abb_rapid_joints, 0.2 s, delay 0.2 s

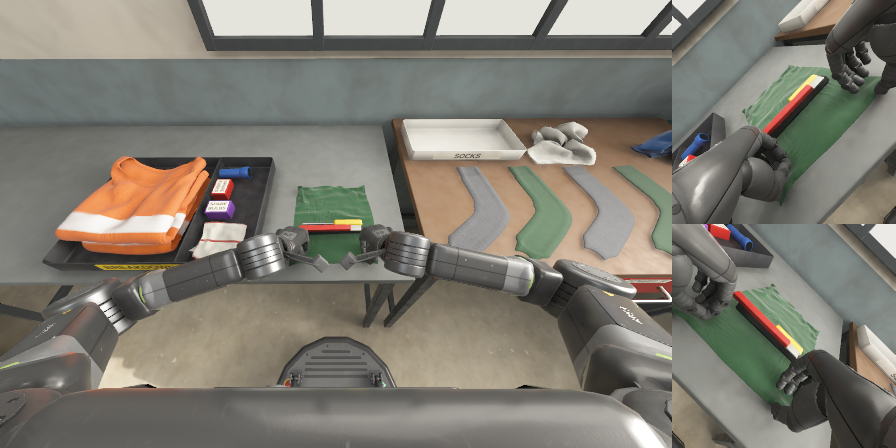R joints 48 40 -75 129 20 -84 69, 373 -86 15, 0 1 -100, 98 21 0, 18, tips 15 30 125, 21 63 125, 4 63 125, -12 62 122, -28 64 109. L joints 39 40 -66 130 17 -86 63, 369 95 12, 0 -1 -100, -98 20 0, 0, tips 16 -52 116, 20 -56 122, 5 -56 121, -12 -62 122, -28 -63 109. Torso joints 282. Base. Head 0 52. Camera 89 0 562, 58 0 -82, 0 -100 0
T_ROB_R: MoveAbsJ [47.5,40.1,-74.5,128.9,19.5,-84.1,68.7], vmax, fine, tool0;
T_ROB_R: g_MoveTo 18.2;
T_ROB_R: Set_thumb [14.8,29.5,124.6];
T_ROB_R: Set_index [21.2,62.7,125.5];
T_ROB_R: Set_middle [4.0,62.7,125.0];
T_ROB_R: Set_ring [-12.4,62.0,121.8];
T_ROB_R: Set_little [-27.9,63.9,108.8];
T_ROB_L: MoveAbsJ [39.0,39.6,-66.1,129.8,16.9,-85.7,62.8], vmax, fine, tool0;
T_ROB_L: g_MoveTo 0.0;
T_ROB_L: Set_thumb [15.7,-52.4,115.7];
T_ROB_L: Set_index [19.6,-56.5,122.4];
T_ROB_L: Set_middle [4.6,-56.4,121.4];
T_ROB_L: Set_ring [-12.5,-61.7,121.5];
T_ROB_L: Set_little [-27.5,-63.4,109.5];
Set_torso [282.1];
Set_base [0.0,0.0,0.0];
Set_head [0.1,52.0];

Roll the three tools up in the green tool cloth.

T_ROB_R: MoveAbsJ [47.6,39.8,-74.5,128.5,19.6,-84.2,68.5], vmax, fine, tool0;
T_ROB_R: g_MoveTo 0.0;
T_ROB_R: Set_thumb [16.6,48.5,119.0];
T_ROB_R: Set_index [20.2,51.7,122.5];
T_ROB_R: Set_middle [4.0,56.6,123.8];
T_ROB_R: Set_ring [-12.4,55.9,121.8];
T_ROB_R: Set_little [-28.0,57.8,108.8];
T_ROB_L: MoveAbsJ [39.2,39.3,-66.0,129.5,17.1,-85.8,62.6], vmax, fine, tool0;
T_ROB_L: g_MoveTo 17.1;
T_ROB_L: Set_thumb [14.7,-31.4,124.7];
T_ROB_L: Set_index [22.0,-65.1,126.3];
T_ROB_L: Set_middle [3.6,-62.4,125.4];
T_ROB_L: Set_ring [-12.5,-62.7,121.5];
T_ROB_L: Set_little [-27.5,-64.4,109.5];
Set_base [-0.1,0.0,0.0];
